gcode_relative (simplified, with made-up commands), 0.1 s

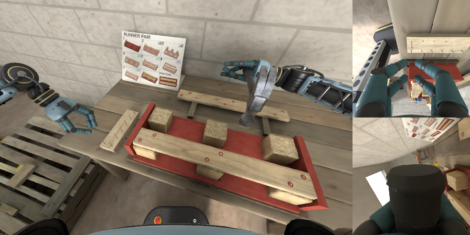R 583 -199 260, 37 93 1, -29 13 -95, 0, tips 19 24 127, 19 33 141, -19 7 138, -19 -10 140. L 406 332 114, -15 -47 -87, 95 -30 0, 12, tips 19 15 131, 19 -14 131, -19 -14 131, -19 14 131. Base. Head 0 50. Camera 131 0 510, 63 0 -77, 0 -100 0

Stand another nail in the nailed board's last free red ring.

T2 G91 G1 X0.2 Y0.4 Z-1.8 A0.0 B0.0 C0.0 S12.9
